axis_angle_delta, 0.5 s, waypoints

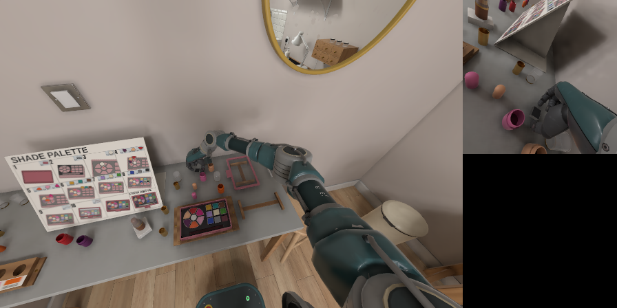R 637 45 20, 0 1 -100, 27 96 1, 20, tips 15 22 124, 15 71 125, 7 44 74, -10 40 66, -21 39 59. Base. Camera 133 -20 628, 67 -15 -72, -22 -98 0

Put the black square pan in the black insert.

position: 0.0 -0.1 -0.4; rotation: 0.64 -0.38 0.67 0.6; thumb: 0.0 0.0 0.0; index: 0.0 0.0 0.0; middle: 0.0 0.0 -0.1; ring: 0.0 0.0 -0.1; little: 0.0 0.0 0.0
base: 0.0 -0.1 0.0
